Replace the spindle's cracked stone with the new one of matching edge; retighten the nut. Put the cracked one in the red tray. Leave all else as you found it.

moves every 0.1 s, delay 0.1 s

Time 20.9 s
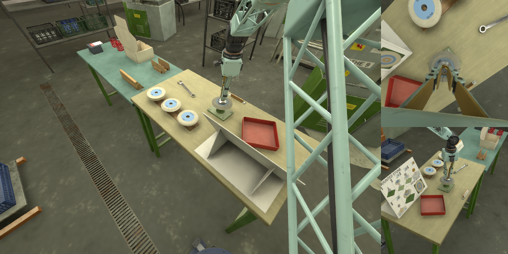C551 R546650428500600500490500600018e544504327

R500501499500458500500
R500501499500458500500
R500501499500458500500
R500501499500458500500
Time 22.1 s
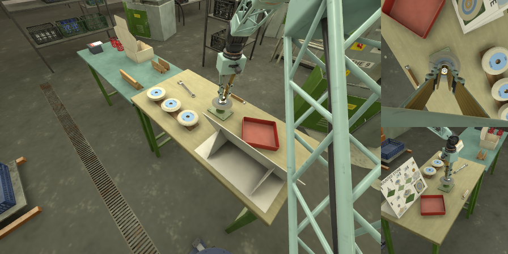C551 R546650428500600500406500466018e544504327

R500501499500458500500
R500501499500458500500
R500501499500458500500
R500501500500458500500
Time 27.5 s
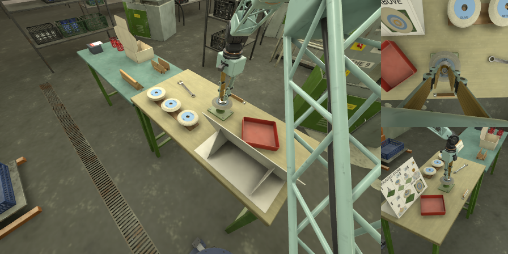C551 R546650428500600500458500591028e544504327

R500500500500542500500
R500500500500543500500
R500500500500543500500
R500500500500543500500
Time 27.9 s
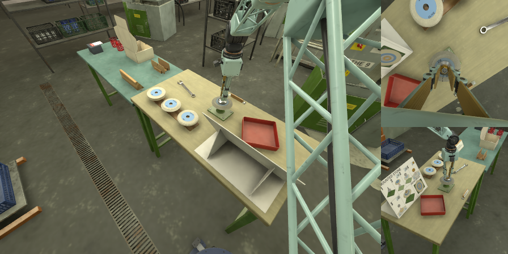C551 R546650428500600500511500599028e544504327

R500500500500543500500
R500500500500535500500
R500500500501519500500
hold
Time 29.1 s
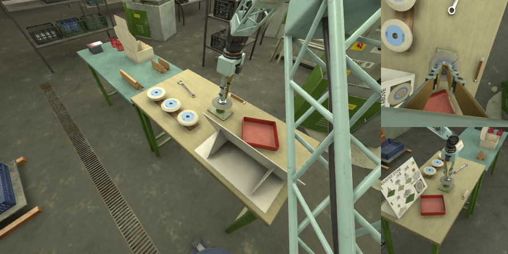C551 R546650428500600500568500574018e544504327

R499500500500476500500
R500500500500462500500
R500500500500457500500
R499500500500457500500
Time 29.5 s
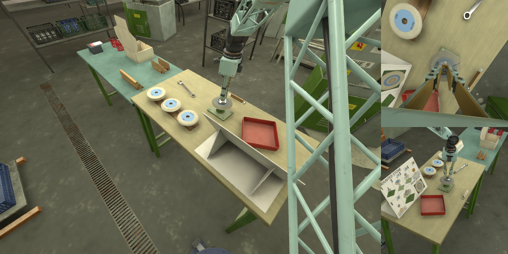C551 R546650428500600500528500596018e544504327

R499500500500457500500
R499500500500457500500
R499500500500457500500
R499500500500457500500
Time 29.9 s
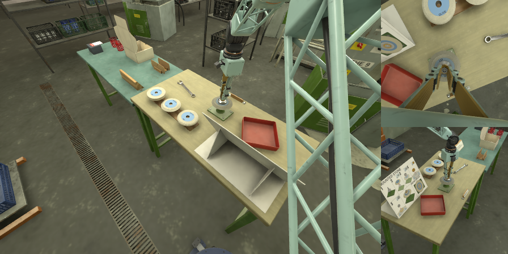C551 R546650428500600500467500594018e544504327

R499500499500457500500
R499500499500457500500
R499500499500457500500
R499500499500457500500
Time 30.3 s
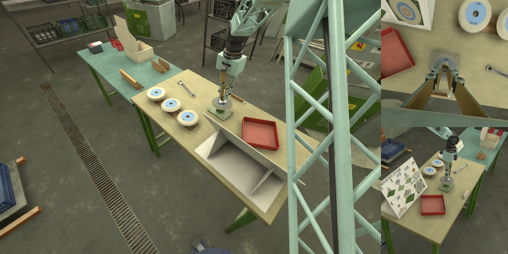C551 R546650428500600500418500557018e544504327

R499500499500457500500
R499500499500457500500
R500500499500457500500
R500500499500457500500
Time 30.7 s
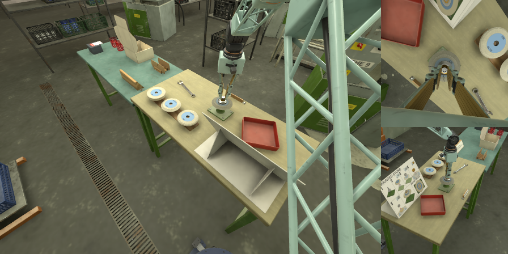C551 R546650428500600500400500498018e544504327

R500500499500457500500
R500500499500457499500
R500500499500457500500
R500500499500457500500
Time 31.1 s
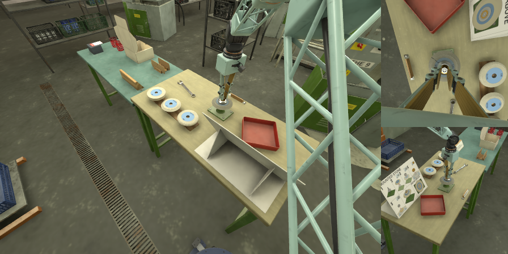C551 R546650428500600500420500440018e544504327

R500500499500458500500
R500500499500457499500
R501500499500457499500
R501500499500457500500
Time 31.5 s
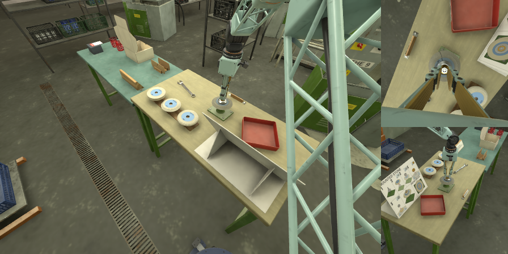C551 R546650428500600500470500405018e544504327

R501500499500457500500
R501500500500458500500
R501500500500457499500
R501500500500457499500
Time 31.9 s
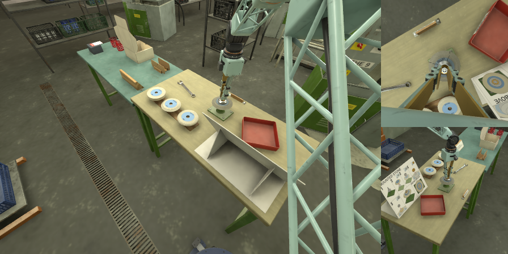C551 R546650428500600500531500405018e544504327

R501500500500457500500
R501500500500457500500
R501500500500457500500
R501500500501457499500
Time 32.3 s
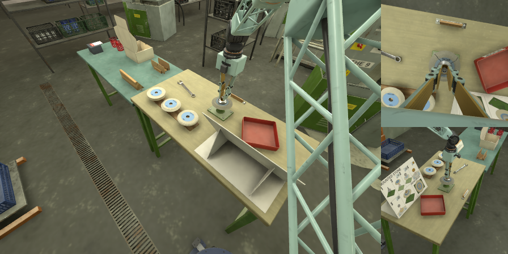C551 R546650428500600500581500441018e544504327

R501500500501458500500
R500500500500471500500
R500500501500488500500
hold
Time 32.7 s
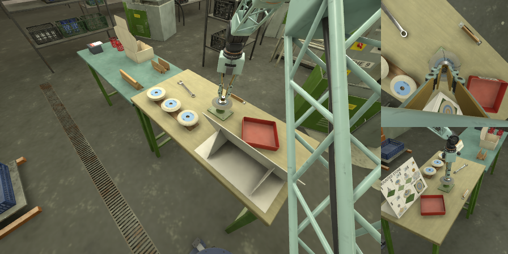C551 R546650428500600500598500479018e544504327

hold
R500500501500500500510
hold
hold
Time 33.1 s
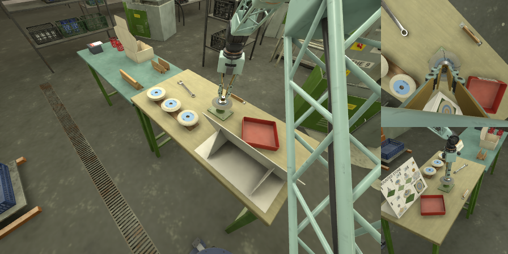C551 R546650428500600500598500479023e544504327

hold
R500500499500507500500
R500500499500523500500
R500500500500537500500
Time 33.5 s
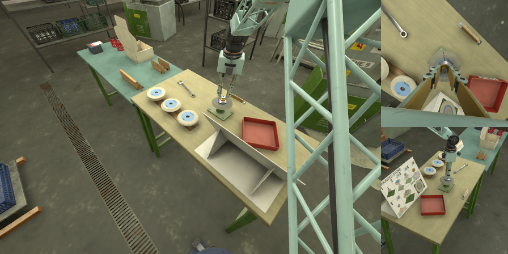C551 R546650428500600500594500466028e544504327

R500500500500542500500
R500500500500543500500
R500500500500543500500
R500500500500543500500
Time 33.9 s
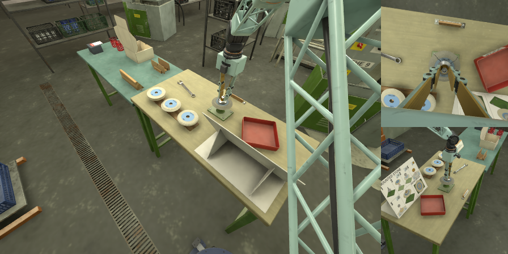C551 R546650428500600500557500418028e544504327

R500500500500543500500
R500499500500543500500
R500500501500543500500
R500500501500543500500
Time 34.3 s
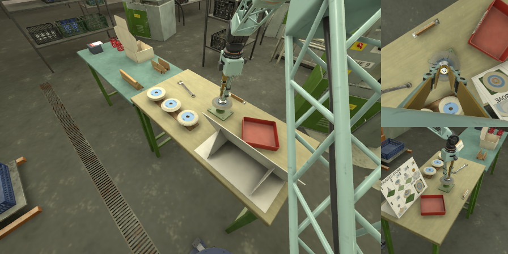C551 R546649428500600500498500400028e544504327

R500500500500543500500
R500500500500542500500
R500500500500542500500
R500500500499543500500
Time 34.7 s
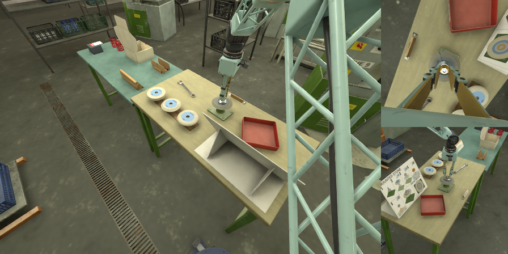C551 R546650428500600500440500420028e544504327

R500500500499543500500
R500500500500543500500
R500501499500543500500
R500499499500543500500
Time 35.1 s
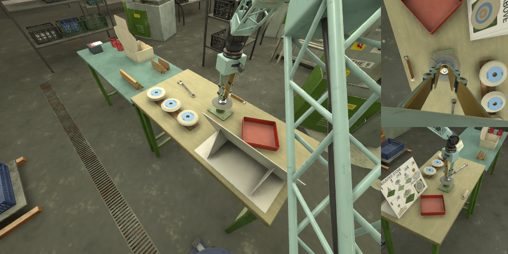C551 R546650428500600500404500471028e544504327

R500500501500543500500
R500500500500542500500
R500500500500542500500
R500500500500543500500
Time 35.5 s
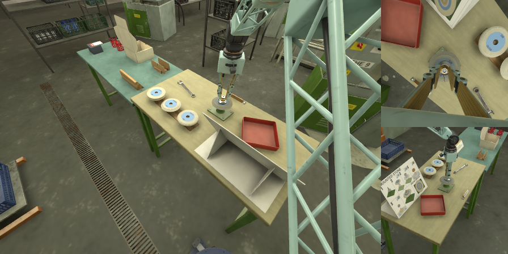C551 R546650428500600500405500531028e544504327

R500500500500543500500
R500500500500543500500
R500500500500543500500
R500500500500543500500
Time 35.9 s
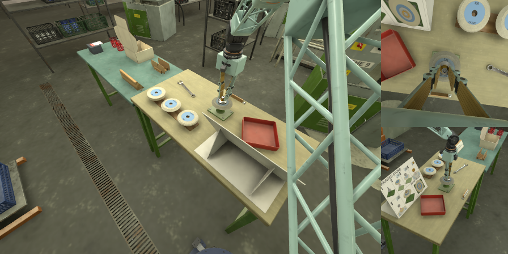C551 R546650428500600500442500581028e544504327

R500500500500543500500
R500500500500542500500
R500500500500543500500
R500500500500543500500
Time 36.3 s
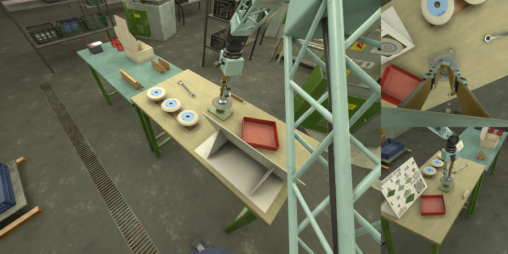C551 R546650428500600500500500600028e544504327

R500500500500543500500
R500500500500543500500
R500500500500542500500
R500500500500530500500
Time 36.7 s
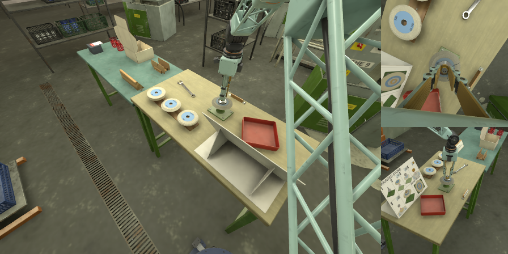C551 R546650428500600500558500581028e544504327

R500500500500514500500
hold
R500500500500500500483
R500500500500499500500
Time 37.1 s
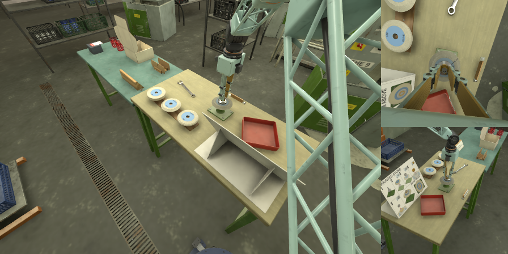C551 R546650428500600500568500573028e544504327

hold
hold
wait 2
R500500500500499500492
R500500500500488500500
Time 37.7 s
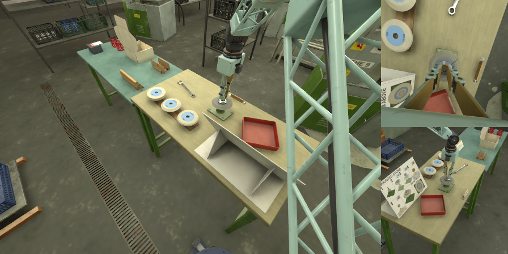C551 R546650428500600500567500574018e544504327

R500500500500471500500
R500500500500460500500
R500500500500457500500
R500500500500457500500
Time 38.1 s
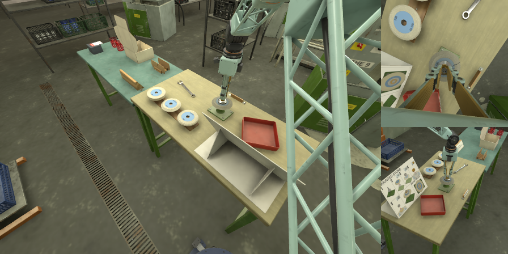C551 R546650428500600500531500595018e544504327

R500500500500457500500
R500500500500458500500
R500500500500458500500
R499500500500457500500
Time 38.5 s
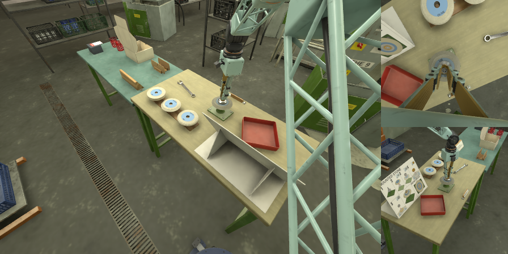C551 R546649428500600500470500595018e544504327

R500500499500457500500
R500500499500457500500
R500500499500457500500
R500500499500457500500
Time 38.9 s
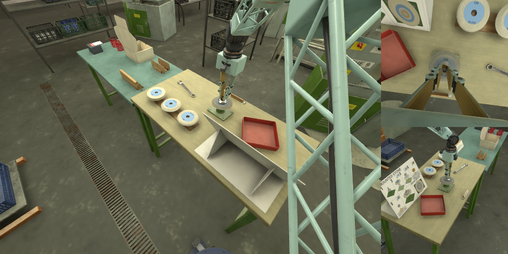C551 R546649428500600500420500560018e544504327

R500500499500457500500
R500500499500457500500
R500500499500457500500
R500500499500457500500
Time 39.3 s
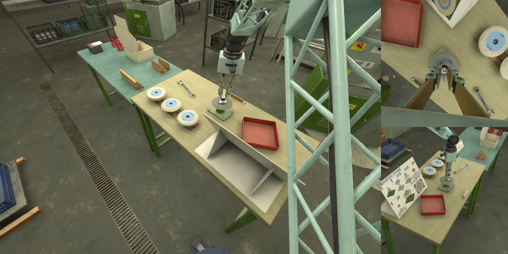C551 R546649428500600500400500501018e544504327

R500500499500457500500
R500500499500457500500
R500500499500458500500
R500500499500458500500
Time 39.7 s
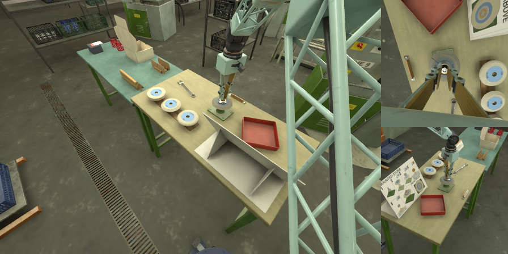C551 R546649428500600500418500443018e544503327

R500500499500457500500
R500500499500457499500
R500500499500457499500
R500500500500457500500
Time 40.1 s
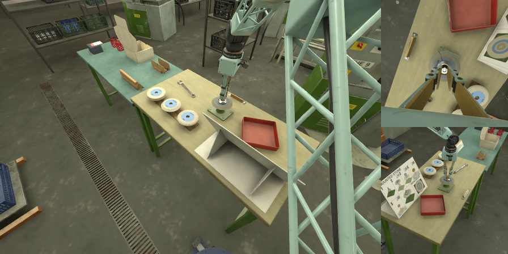C551 R546649428500600500466500406018e544503327

R501500500499457500500
R501500500500457500500
R500500500500457500500
R500500500500457500500
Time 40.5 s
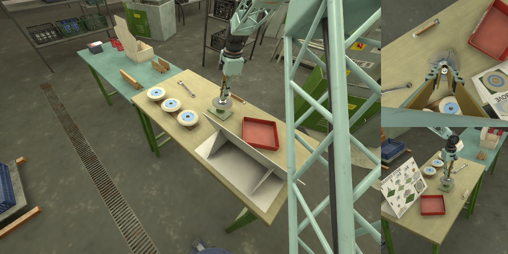C551 R546649428500600500521500402018e544504327

R500500500500457499500
R500500500500457500500
R500500500500457500500
R500500500500457500500
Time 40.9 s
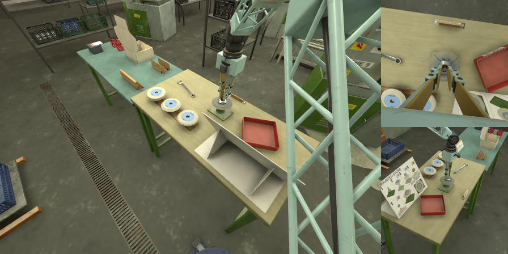C551 R546649428500600500579500439018e544504327

R500500500500461500500
R500500500500477500500
R500500500501492500500
hold
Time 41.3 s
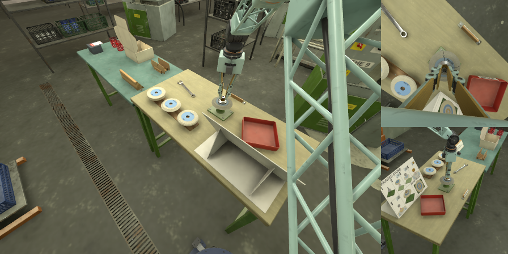C551 R546649428500600500598500478018e544504327

R500500500500500500500
hold
hold
R500500500500500500510
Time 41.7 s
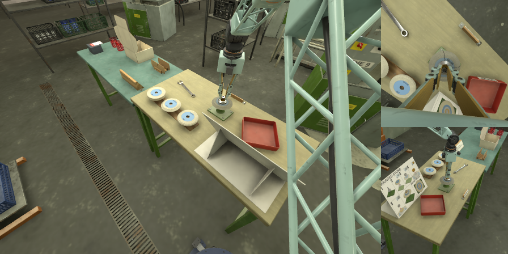C551 R546649428500600500598500478018e544503327

hold
hold
hold
R500500500500504500500
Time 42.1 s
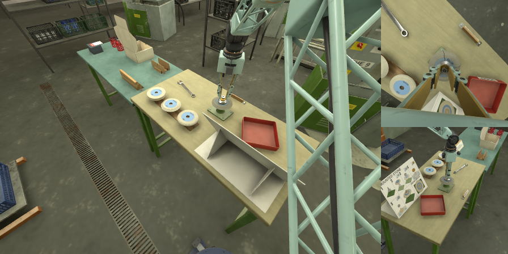C551 R546649428500600500598500478028e544503327

R500500500500519500500
R500500500500534500500
R500500500500542500500
R500500500500543500500
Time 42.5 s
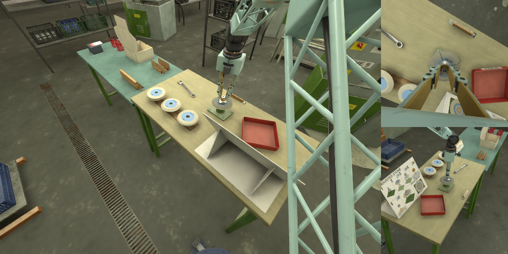C551 R546649428500600500581500442028e544503327

R500500500500543500500
R500500500500543500500
R500500500500543500500
R500500500500543500500
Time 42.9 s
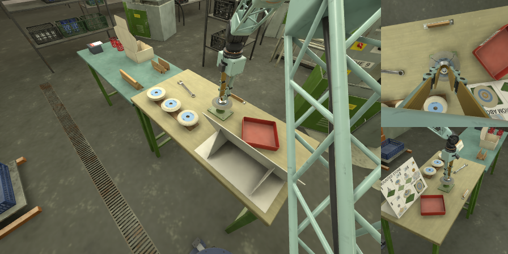C551 R546649428500600500531500405028e544504327

R500500500500543500500
R500500500500543500500
R500500500500543500500
R500500500500543500500
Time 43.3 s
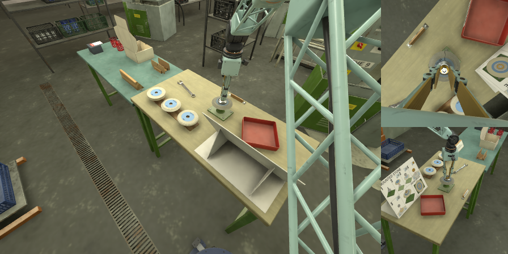C551 R546649428500600500470500405028e544504327

R500500500500542500500
R500500500500542500500
R500500500500543500500
R500500500500543500500
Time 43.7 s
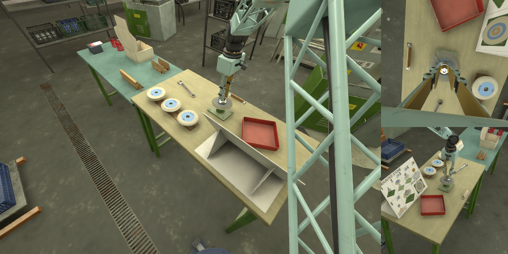C551 R546649428500600500420500440028e544504327

R500500500500543500500
R500500500500543500500
R500500500500543500500
R500500500500543500500
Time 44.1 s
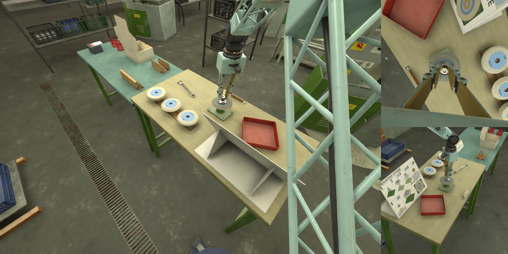C551 R546649428500600500400500498028e544504327

R500500500500542500500
R500500500500543500500
R500500500500543500500
R500500500500543500500
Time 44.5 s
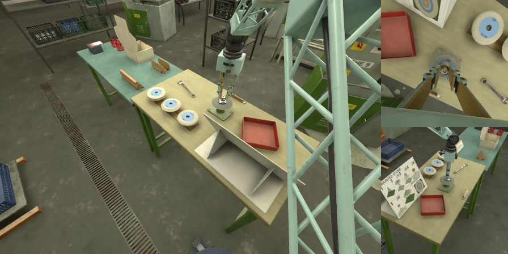C551 R546649428500600500418500557028e544504327

R500500500500542500500
R500500500500543500500
R500500500500543500500
R500500500500543500500
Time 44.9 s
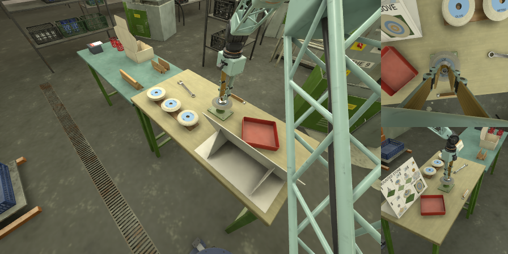C551 R546649428500600500466500594028e544504327

R500500500500543500500
R500500500500543500500
R500500500500543500500
R500500500500542500500
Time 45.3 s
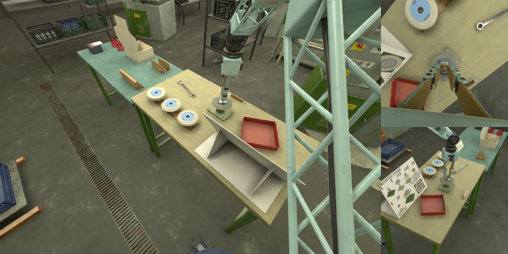C551 R546649428500600500528500596028e544504327

R500500500501542500500
R500500500501534500500
R500500500500517500500
hold
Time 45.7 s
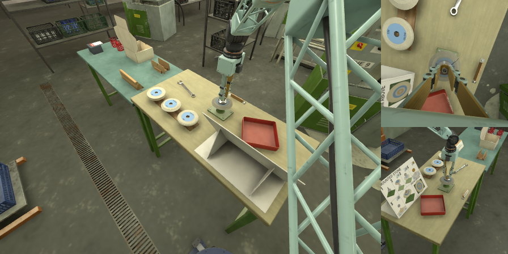C551 R546649428500600500568500574028e544504327

R500500500
R499499499500500500483
hold
hold
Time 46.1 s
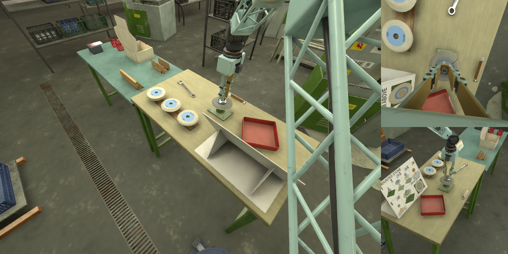C551 R546649428500600500568500574022e544504327

hold
R500500500
hold
R500500500500490500500
R500500500500474500500
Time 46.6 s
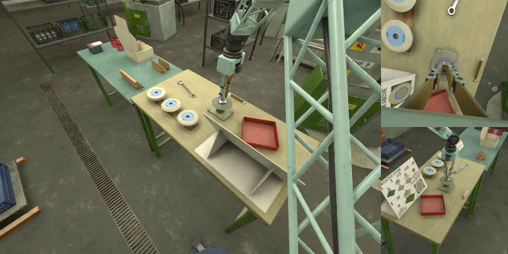C551 R546649428500600500567500574018e544504327

R500500500500462500500
R500500500500458500500
R500500500500457500500
R500500500500457500500
